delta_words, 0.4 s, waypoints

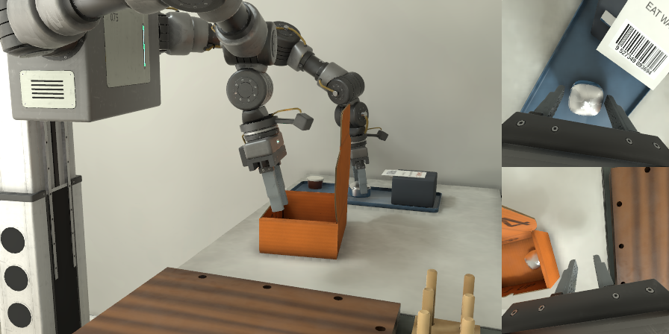R 51 264 975, 25 97 -6, -24 0 -97, 30. L 317 378 1570, 17 99 0, -2 1 -100, 75. Base. Camera 410, 0 20 98, 100 0 0

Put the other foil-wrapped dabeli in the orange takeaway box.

R left 1 near 1 L down 6 near 1 tipaway 0 B500500500
